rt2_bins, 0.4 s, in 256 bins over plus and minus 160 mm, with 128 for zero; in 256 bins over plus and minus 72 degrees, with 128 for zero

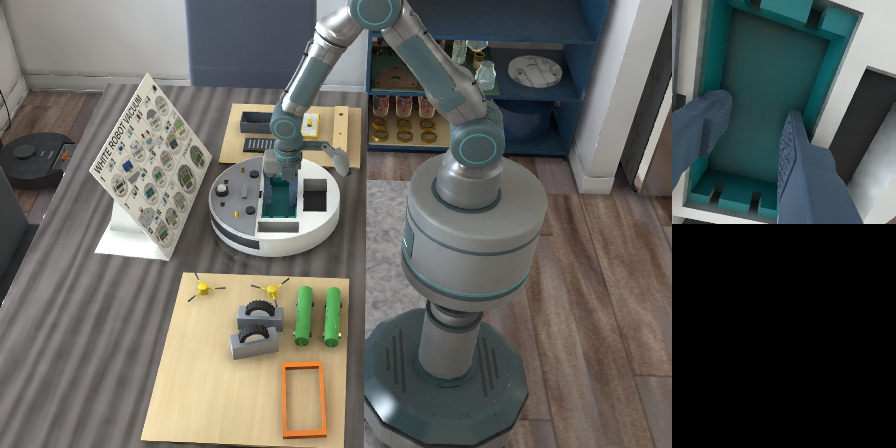R 459 -41 807, 0 -1 -100, -100 -2 0, 46. Base. Camera 337 1475 2103, 0 -74 -67, -100 -2 2

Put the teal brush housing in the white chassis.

0 130 129 128 128 128 128 153 128 128 128
